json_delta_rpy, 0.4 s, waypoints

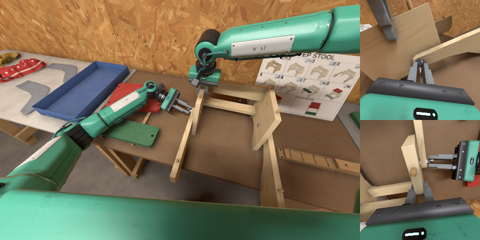R 593 -63 165, 17 -4 -98, 23 97 0, 19. L 575 -6 75, -35 -91 -23, -77 42 -48, 16. Base. Camera 132 5 537, 63 4 -77, 6 -100 0

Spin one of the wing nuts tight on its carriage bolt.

{"right": {"position": {"x": -0.5, "y": -0.2, "z": -4.9}, "rotation": {"roll": -0.1, "pitch": 0.2, "yaw": 0.1}, "grip": 0.00}, "left": {"position": {"x": -1.1, "y": 0.3, "z": -0.9}, "rotation": {"roll": 0.1, "pitch": -0.2, "yaw": -0.2}, "grip": 0.00}, "base": {"forward": 0.0, "left": 0.1, "turn_left": 0.0}}
